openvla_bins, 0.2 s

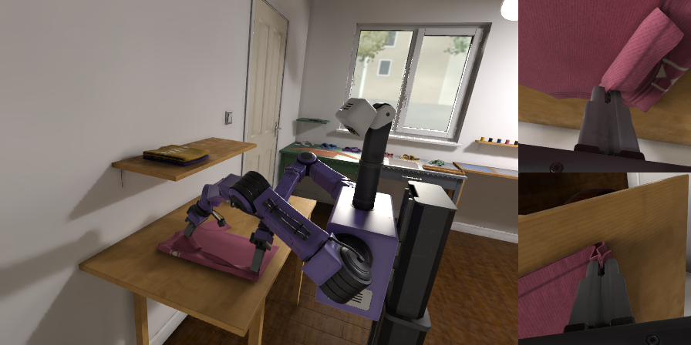R -13 332 970, -30 89 -33, -24 -41 -88, 4. L -281 238 1109, -53 74 42, -37 24 -90, 3. Base. Camera 638, 7 -95 -29

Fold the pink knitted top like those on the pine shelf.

129 129 133 121 127 130 2 132 135 142 128 128 128 10 128 128 128
